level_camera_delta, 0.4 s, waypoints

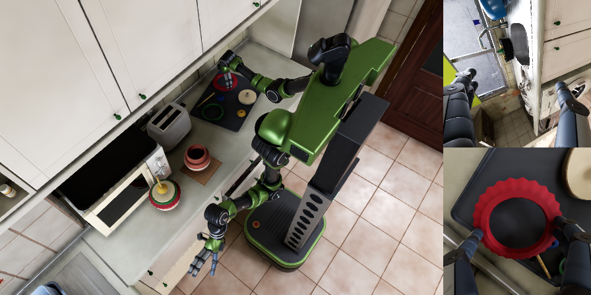R -42 1416 1404, 0 100 0, 37 0 -93, 117, tips 0 -67 145, 12 67 146, -12 67 146. L -130 1279 238, -40 33 -85, 43 89 14, 126, tips 0 75 145, 12 -74 147, -12 -74 147. Base. Camera 2382, -4 84 53, 100 5 0

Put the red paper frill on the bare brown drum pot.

R461458348498501495485t500515503i500487503m500486503 L500501499500500500500 B500500500
